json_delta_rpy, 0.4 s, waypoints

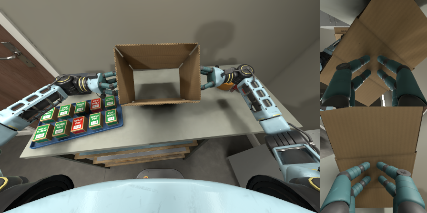R 491 -139 170, -10 99 -5, 81 11 58, 13, tips 18 -15 131, 19 14 131, -19 18 131, -19 -15 131. L 474 160 168, 11 -99 -4, 99 11 0, 14, tips 19 16 131, 19 -15 131, -19 -14 131, -19 16 131. Base. Head 0 55. Camera 125 1 490, 57 0 -82, 0 -100 0

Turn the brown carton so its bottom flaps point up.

{"right": {"position": {"x": -0.9, "y": 5.2, "z": -1.0}, "rotation": {"roll": -0.5, "pitch": 0.1, "yaw": 0.5}, "grip": 0.15, "index": {"index_x": 0.0, "index_y": 3.9, "index_z": 1.8}, "middle": {"middle_x": 0.0, "middle_y": -6.3, "middle_z": -1.1}, "ring": {"ring_x": 0.0, "ring_y": -0.7, "ring_z": -0.1}}, "left": {"position": {"x": -0.5, "y": -3.8, "z": 0.3}, "rotation": {"roll": 0.4, "pitch": 0.1, "yaw": -0.1}, "thumb": {"thumb_x": 0.0, "thumb_y": 0.2, "thumb_z": -0.1}, "index": {"index_x": 0.0, "index_y": -0.2, "index_z": 0.1}, "middle": {"middle_x": 0.0, "middle_y": -5.7, "middle_z": 2.0}, "ring": {"ring_x": 0.0, "ring_y": 2.6, "ring_z": 0.6}}, "base": {"forward": -1.0, "left": -3.3, "turn_left": 0.3}}
